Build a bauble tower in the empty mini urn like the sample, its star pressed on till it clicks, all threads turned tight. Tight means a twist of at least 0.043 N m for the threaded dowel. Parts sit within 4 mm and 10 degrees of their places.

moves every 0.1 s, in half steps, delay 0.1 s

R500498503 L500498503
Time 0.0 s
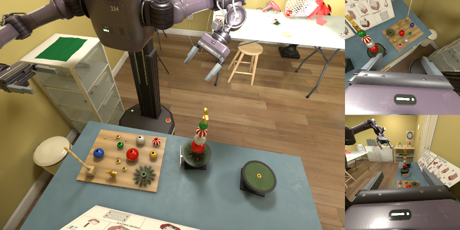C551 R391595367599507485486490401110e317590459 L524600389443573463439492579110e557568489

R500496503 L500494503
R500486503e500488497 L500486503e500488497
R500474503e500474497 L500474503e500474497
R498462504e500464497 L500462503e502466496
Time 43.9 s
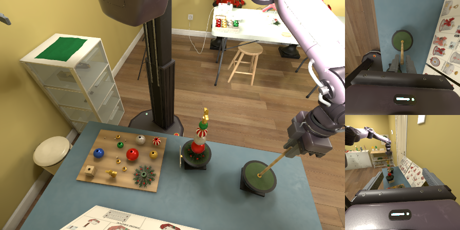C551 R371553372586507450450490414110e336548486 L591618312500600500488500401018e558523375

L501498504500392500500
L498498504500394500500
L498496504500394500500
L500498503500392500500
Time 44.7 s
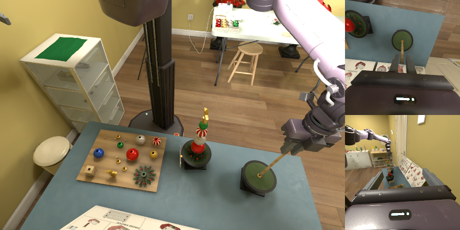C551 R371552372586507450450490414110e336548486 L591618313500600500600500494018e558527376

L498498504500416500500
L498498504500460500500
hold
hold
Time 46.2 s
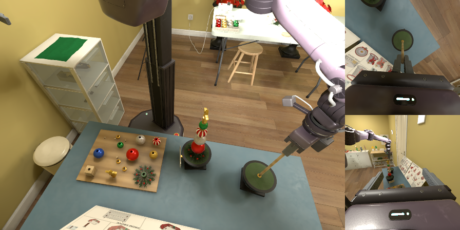C551 R371552372586507450450490414110e336548486 L591618312500600500586500551008e558528376

L501496504500592500500
L501496504499606498500e499500498
L499496506497606500500
L501496504500608500500
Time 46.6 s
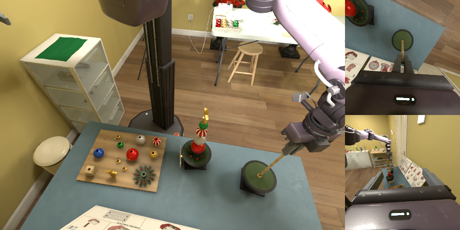C551 R371553372586507450450490414110e336548486 L591618312500600500600500499008e558527376

L501496504500608500500
L501496504500608500500
L501496504499608498500
L501496504499608498500
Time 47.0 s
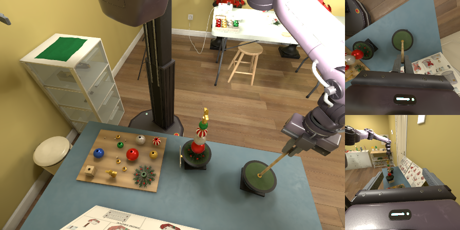C551 R371552372586507450450490414110e336548486 L591618312500600501567501426008e558526376

L501496504500608500500
L501496504500606500500e499498496
L501496504499606498500
L500496503499608498500
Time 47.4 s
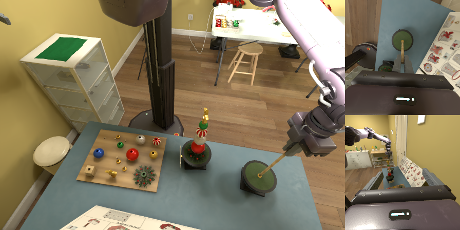C551 R371552372586507450450490414110e336548486 L591618313500600501492501400008e558524375

L500496503500608500500
L500496503500608500500
L500496503500608500500
L500496503500608500500
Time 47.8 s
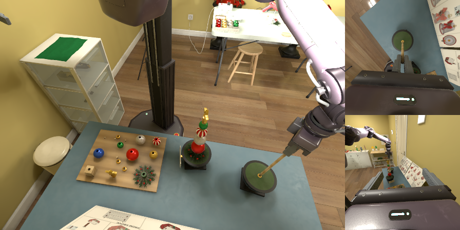C551 R371552372586507450450490414110e336548486 L591618313500600501422500438008e557521375

L500496503497608500500
L500496503497608500500e497488500
L501496504500608500500
L502496503500608500500
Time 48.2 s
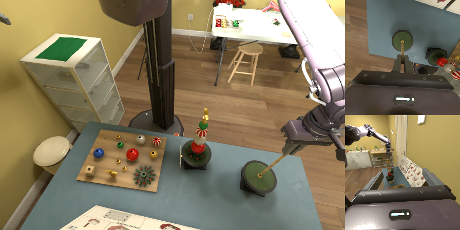C551 R371553372586507450450490414110e336548486 L591618313500600500401500516008e556517375

L500496503499606498500
L500496503499606498500
L500496503500600500500
L501496504500562500500
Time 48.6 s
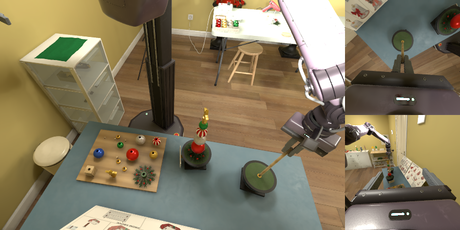C551 R371552372586507450450490414110e336548486 L591619313500600500444500583008e554513373

L500496503499522498500
hold
hold
L500496503500498500510
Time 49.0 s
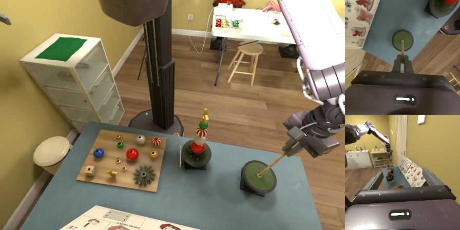C551 R371552372586507450450490414110e336548486 L591619313500600500470500595008e553512372

hold
hold
hold
hold
